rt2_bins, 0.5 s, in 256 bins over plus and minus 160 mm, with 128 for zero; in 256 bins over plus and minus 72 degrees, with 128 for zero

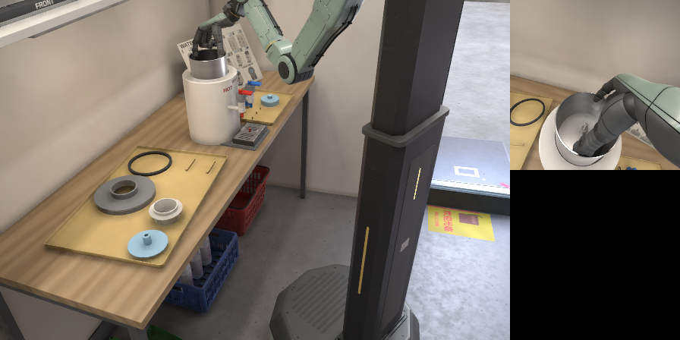R 702 14 1129, -6 33 -94, 97 24 2, 70, tips 26 -9 148, 26 107 151, 8 52 90, -13 48 80. Base. Camera -609 1018 1683, 61 -57 -55, -70 -71 -4

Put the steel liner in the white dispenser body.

0 128 128 93 128 128 128 40 128 128 128 128 128 128 128 128 128 128 128 128 128 128 128
